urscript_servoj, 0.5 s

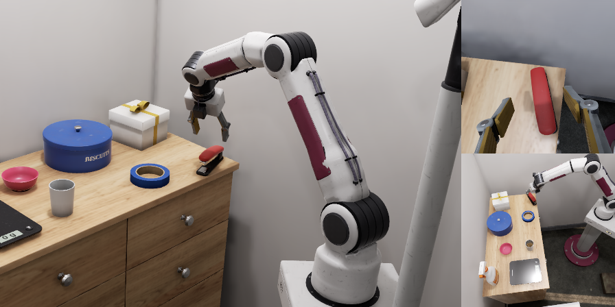R joints 54 34 84 -36 50 -98, 296 -598 120, -20 -49 -85, -91 42 -3, 80. Camera 464 1303 921, -11 -90 -41, -99 8 9
servoj([0.9486, 0.5997, 1.4620, -0.6308, 0.8651, -1.7152])
rq_move(114)

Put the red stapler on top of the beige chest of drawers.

servoj([0.9666, 0.6770, 1.4681, -0.6634, 0.8066, -1.6715])
rq_move(149)
